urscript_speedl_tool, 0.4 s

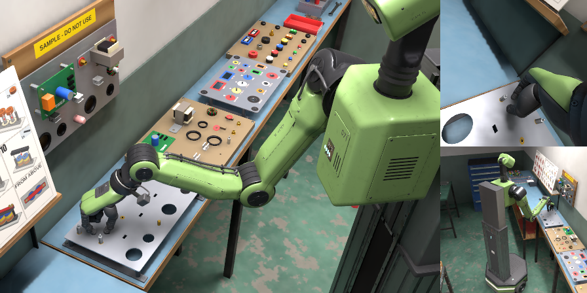R -209 974 849, 0 100 0, -99 0 -16, 6, tips 15 32 124, 15 62 125, 6 44 74, -10 40 66. Base. Camera 1011, 5 63 77, 100 -8 0

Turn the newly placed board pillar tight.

speedl(in_tool([0.028, 0.022, 0.001, 0.00, 0.01, -0.08]), a=5)
rq_move(240)
set_thumb([0.000, 0.000, 0.000])
set_index([0.000, 0.000, 0.000])
set_middle([0.000, 0.000, 0.000])
set_ring([0.000, 0.000, 0.000])
set_base([0.000, 0.000, 0.000])
